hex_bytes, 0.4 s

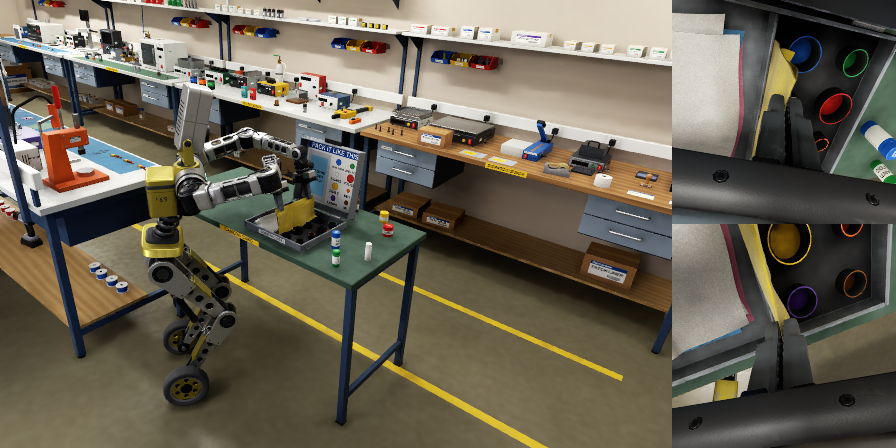R -198 888 1931, 24 95 -18, 75 -30 -59, 2. L -84 889 2078, 24 95 -18, 75 -30 -59, 2. Base. Camera 1019, 2 44 90, 100 -5 0

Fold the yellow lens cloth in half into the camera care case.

8036338687737EA7FBFCF80063486B7767F77FAFFF800800800
